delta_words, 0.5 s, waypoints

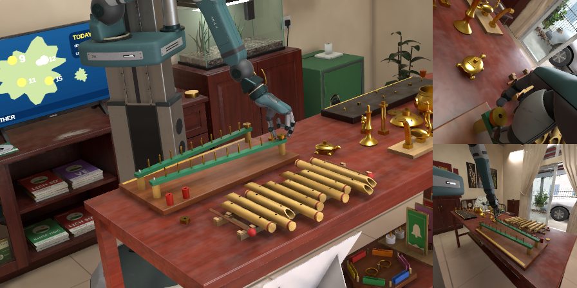R 140 678 1813, 0 100 0, 88 0 -47, 16, tips 8 25 124, 23 69 125, 7 44 70. Base. Camera 1551, -4 36 93, 100 10 0

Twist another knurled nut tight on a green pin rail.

R right 0 tipaway 0 close 16t500519498i501480497m500500500 B500500500
